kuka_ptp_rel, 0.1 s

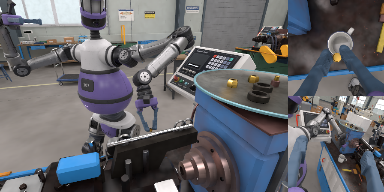R joints 71 29 -16 104 -46 79 -21, 352 -117 613, -32 94 -7, 95 33 3, 100. L joints 29 115 -50 128 -116 57 -94, 342 565 199, 31 37 -87, 76 -65 -1, 15. Torso joints 259. Camera 852 835 595, -79 -47 -40, -50 86 -1

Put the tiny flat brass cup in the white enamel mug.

L: PTP_REL {A1 -0.71, A2 -1.17, A3 -1.61, A4 -0.46, A5 -2.65, A6 -1.72, A7 0.64}
L: GRIP(12.9)
